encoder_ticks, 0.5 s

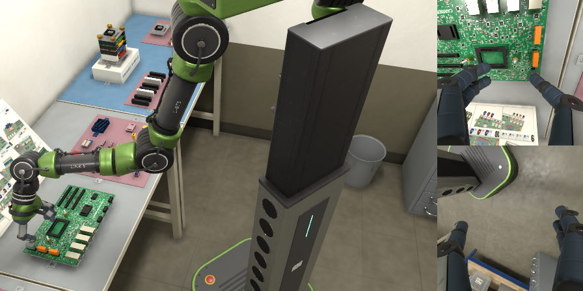R joints 35 19 32 -4 -109 -6, 293 -377 800, -26 18 -95, 83 -46 -31, 126, tips 0 -75 146, 12 74 147, -12 74 147. L joints 61 14 77 -29 -75 -115, 290 667 957, 8 -10 -99, -52 84 -13, 58, tips 0 38 145, 12 -37 147, -12 -37 147. Torso joints 835. Base. Camera -585 656 2000, 58 -43 -70, -58 -81 2
2448,2265,2411,2006,807,1984,126,0,-75,146,12,74,147,-12,74,147,2741,2202,2928,1721,1198,740,58,0,38,145,12,-37,147,-12,-37,147,835,0,0,2048

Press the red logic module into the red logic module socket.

2448,2264,2412,2006,807,1984,126,0,-75,146,12,74,147,-12,74,147,2522,2181,2945,1771,1310,555,61,0,40,145,12,-38,147,-12,-38,147,835,0,0,2048
